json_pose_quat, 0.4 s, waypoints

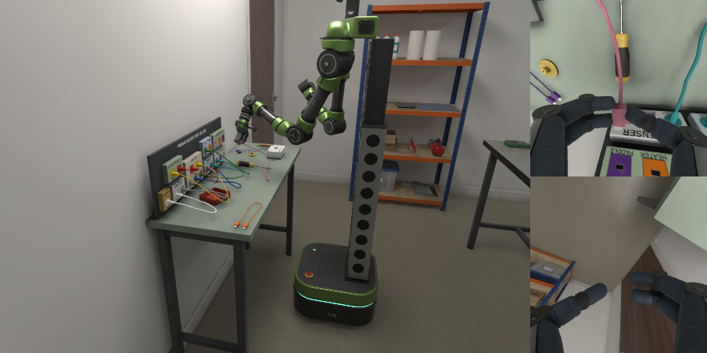R 251 -518 1052, 9 -28 -95, 85 52 -7, 26, tips 0 -22 130, 12 21 131, -12 21 131. L 582 40 998, 21 -16 -96, 16 98 -13, 10, tips 0 15 129, 12 -12 129, -12 -13 130. Base. Camera -11 1794 1544, 23 -90 -37, -97 -25 0
{"right": {"position": [0.251, -0.518, 1.052], "rotation": [0.110, 0.480, 0.864, -0.102], "gripper": 0.026, "thumb": [0.000, -0.022, 0.130], "index": [0.012, 0.021, 0.131], "middle": [-0.012, 0.021, 0.131]}, "left": {"position": [0.582, 0.040, 0.998], "rotation": [0.111, 0.071, 0.989, -0.073], "gripper": 0.010, "thumb": [0.000, 0.015, 0.129], "index": [0.012, -0.012, 0.129], "middle": [-0.012, -0.013, 0.130]}, "base": [0.000, 0.000, 0.000]}

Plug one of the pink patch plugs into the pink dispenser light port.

{"right": {"position": [0.251, -0.519, 1.052], "thumb": [0.000, -0.021, 0.129], "middle": [-0.012, 0.022, 0.131]}, "left": {"position": [0.641, 0.036, 0.922], "rotation": [0.056, 0.029, 0.996, -0.070], "gripper": 0.000, "thumb": [0.000, 0.007, 0.126], "index": [0.012, -0.002, 0.122], "middle": [-0.012, -0.006, 0.126]}}
